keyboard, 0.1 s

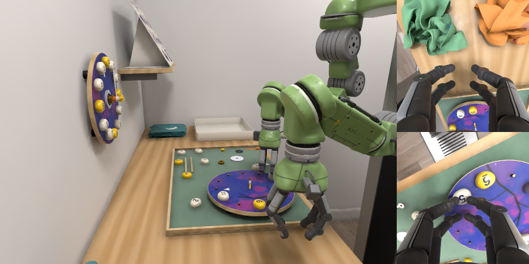R 228 393 834, 0 100 0, -32 0 -95, 12, tips 18 -13 146, 18 15 147, -18 10 145, -18 -10 145. L 185 340 457, 0 100 0, -99 0 12, 29, tips 19 23 147, 18 -23 146, -18 -23 146, -18 22 146. Base. Camera 463, -1 29 96, 100 2 0

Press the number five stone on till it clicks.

R> d1 f3 x2 L> x1
